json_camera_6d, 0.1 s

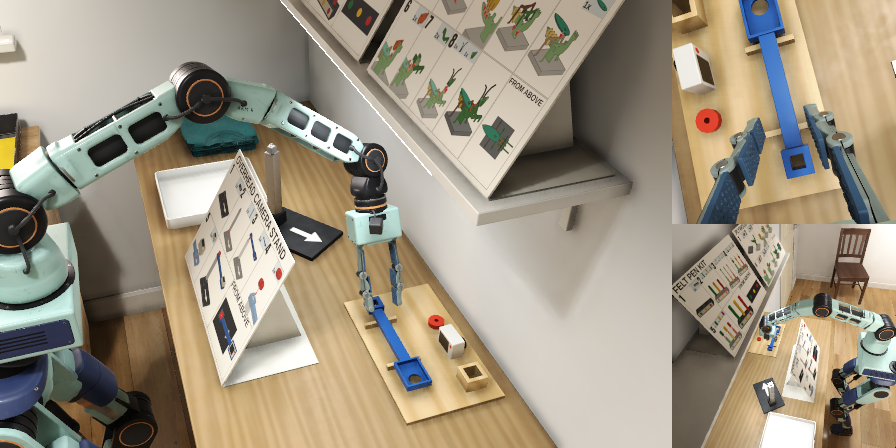R 94 147 1422, 13 97 21, -95 19 -26, 46. Base. Camera 1788, 0 -81 -58
{"arm": {"position": [0.094, 0.147, 1.422], "rotation": [0.294, 0.164, -0.942, -0.946, 0.188, -0.263], "gripper": 0.046}, "base": [0.000, 0.000, 0.000]}

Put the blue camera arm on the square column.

{"arm": {"position": [0.094, 0.154, 1.424], "rotation": [0.294, 0.164, -0.942, -0.946, 0.188, -0.262], "gripper": 0.046}, "base": [0.000, 0.000, 0.000]}
